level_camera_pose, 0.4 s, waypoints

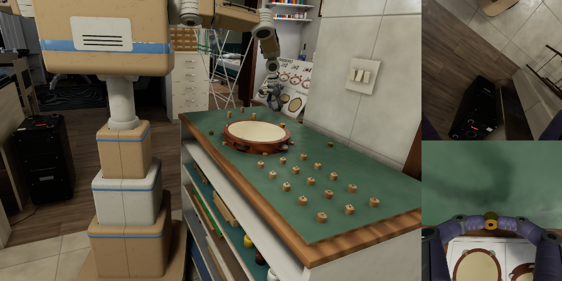R 347 381 1294, 19 98 8, -36 0 93, 11, tips 0 -15 129, 0 13 130. L -681 285 1274, 0 100 0, -47 0 -88, 126, tips 0 101 126, 0 -101 129. Base. Camera 1290, 1 40 92, 100 -3 0
R587595574519598508464500593011t500500500i500500500 L330571569500600500453500412126t500500500i500500500 B500500500

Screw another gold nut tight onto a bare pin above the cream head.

R572580568519598507464500593000t500509495i500483490 L330571568i500500499
